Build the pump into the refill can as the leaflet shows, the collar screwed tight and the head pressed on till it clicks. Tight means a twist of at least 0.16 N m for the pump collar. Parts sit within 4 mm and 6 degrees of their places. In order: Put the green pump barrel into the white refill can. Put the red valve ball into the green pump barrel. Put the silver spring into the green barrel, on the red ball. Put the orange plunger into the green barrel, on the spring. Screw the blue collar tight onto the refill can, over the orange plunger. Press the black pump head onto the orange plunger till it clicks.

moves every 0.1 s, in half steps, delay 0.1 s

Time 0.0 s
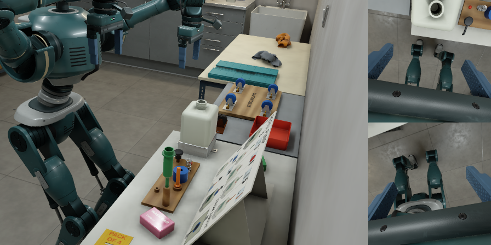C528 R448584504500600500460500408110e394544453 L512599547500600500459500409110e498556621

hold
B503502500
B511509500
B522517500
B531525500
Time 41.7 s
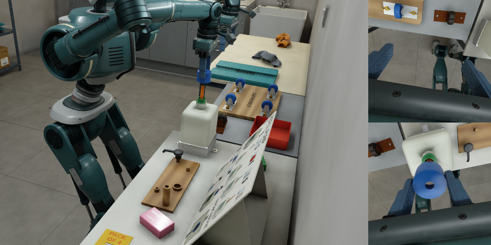C528 R524606541501600500467500405048e469548490 L551599607500600500459500409110e518566671

hold
hold
R498514500
R498530500
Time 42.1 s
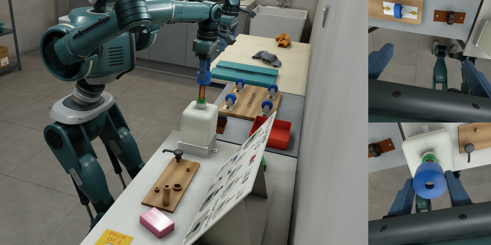C528 R524607541501600500467500405048e469549490 L551599607500600500459500409110e518566671

R498544500
R498550500
R498548500
R500542500
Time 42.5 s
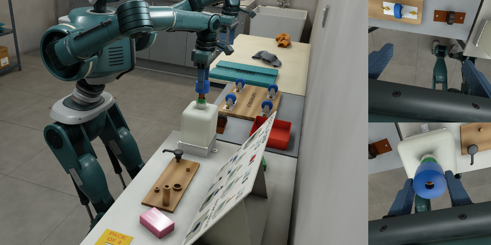C528 R524617541501600500467500405048e471552488 L551599607500600500459500409110e518566671

R502538502e506510500
R500536500e506508500
R500530500e506512498
R502524500e504510498
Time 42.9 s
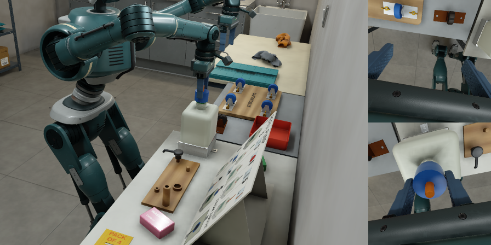C528 R524625541501600500467500406048e472555488 L551599607500600500459500409110e518566671

R500514500
R498506500
hold
hold
R498506500502542500500
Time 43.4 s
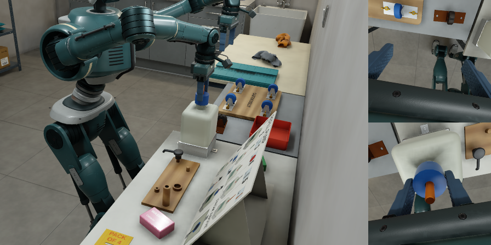C528 R524627541501600500467500406048e473556488 L551599607500600500459500409110e518566671

R498506500502584500500
R498506500502602500500e493476516
R498506500502606500500
R498504500502608498500
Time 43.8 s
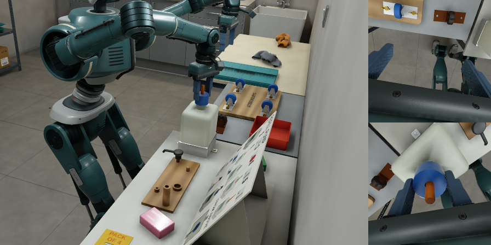C528 R524627541501600500421501439048e472553490 L551599607500600500459500409110e518567671

R498504500502606498500e493472518
R498504500502606498500
R498504500502606498500
R498504498502606498500e490472527
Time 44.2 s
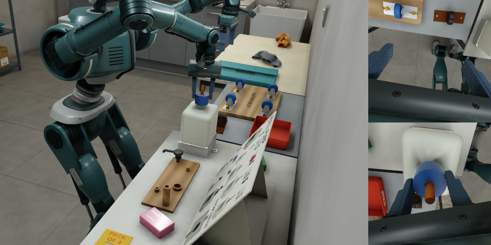C528 R524627542501600500401501512048e471547494 L551599607500600500459500409110e518566671

R498504498500606498500
R498502498500606500500
R498502498500606500500
R498502498500606500500
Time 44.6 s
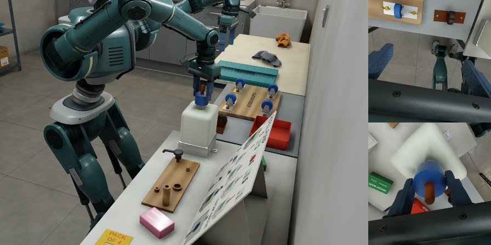C528 R524627542501600501437500578048e469542500 L551599607500600500459500409110e518566671

R498502498500606500500e495486518
R498502498500606500500e498494506
R498502498502606498500e500500498
R498502500502608498500e498500498
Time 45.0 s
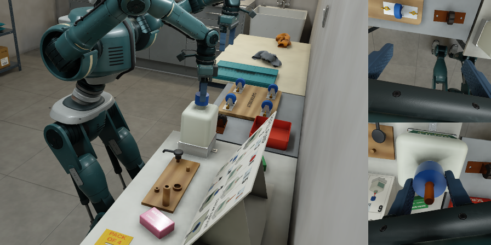C528 R524627542501600500509500600048e468539504 L551599607500600500459500409110e518566671

R498502500502606500500e498500500
R498500500502606500500e498498500
R498500500502606498500e498496500
R498500500502606498500e498500496
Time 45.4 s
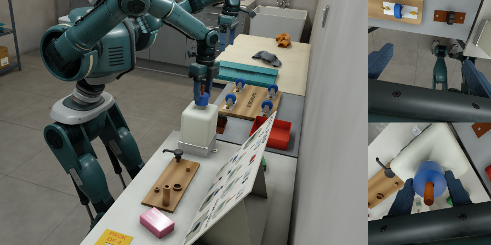C528 R524628542501600499576500565048e468539504 L552599607500600500459500409110e518566671

R498500500502608498500e496496500
R498500500504608498500e496496500
R498500500502600496511
R498500500500564498500
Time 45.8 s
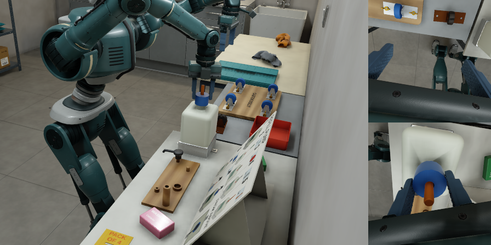C528 R524628542500600500600500493049e468539505 L551599607500600500459500409110e518566671

R500498500500524498500
hold
R500500498500492500500
R500500500500454500500
